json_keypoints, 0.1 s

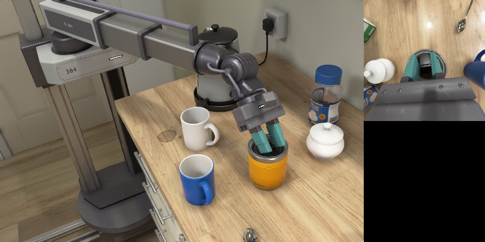R 828 299 1032, 65 4 -76, 6 -100 0, 27. Camera 1360 -75 1595, -76 25 -60, 39 91 -12
{"arm": {"points": [750.0, 294.3, 1123.0, 826.8, 322.5, 1032.2, 829.6, 275.6, 1032.1]}}

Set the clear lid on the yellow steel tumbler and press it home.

{"arm": {"points": [749.1, 293.7, 1124.1, 826.4, 320.3, 1033.5, 828.9, 277.1, 1033.4]}}
